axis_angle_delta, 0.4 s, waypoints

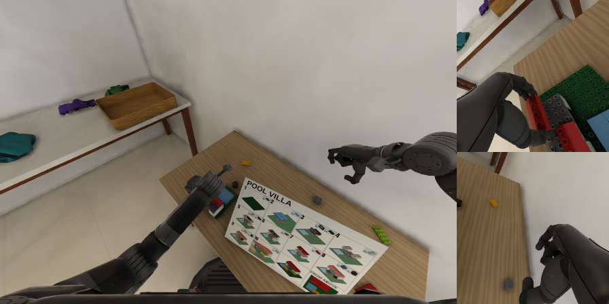R 372 -370 310, 0 1 -100, 97 26 1, 32, tips 15 14 108, 15 80 110, 6 43 74, -10 40 66, -21 39 59. L 408 122 102, 0 0 -100, -67 -75 0, 58, tips 14 -9 124, 23 -82 125, 6 -83 126, -10 -43 56, -22 -42 51. Base. Head 0 47. Camera 71 -3 728, 68 0 -73, 0 -100 0

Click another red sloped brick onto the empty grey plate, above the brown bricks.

right position: 0.0 0.0 0.0; gripper: 3.3; thumb: 0.0 0.0 0.0; index: 0.0 0.0 0.0; middle: 0.0 0.0 -0.1; ring: 0.0 0.0 0.0; little: 0.0 0.0 0.1
left position: 0.0 0.1 -1.3; rotation: 0.13 -0.02 0.99 0.5; gripper: 4.3; thumb: 0.1 -2.2 -0.3; index: -0.1 1.1 -0.1; middle: 0.0 1.0 -0.2; ring: 0.0 0.1 0.0; little: 0.1 0.0 0.0
base: 0.0 0.0 0.0
